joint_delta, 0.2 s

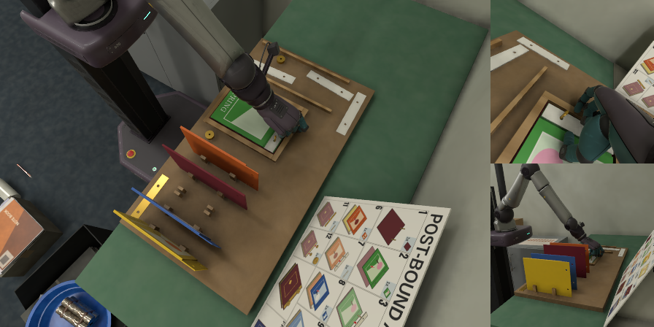R joints 10 49 14 100 13 -6 -14, 621 56 26, 0 16 -99, 100 -1 0, 21, tips 17 22 107, 17 73 107, 6 44 70, -10 41 61, -22 41 54. Torso joints 717. Base. Camera 741 -293 702, -21 27 -94, 84 53 -4

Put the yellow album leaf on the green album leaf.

R499492498501501507501499t500500500i499500500m500500503r500500502l501498503 B500500500
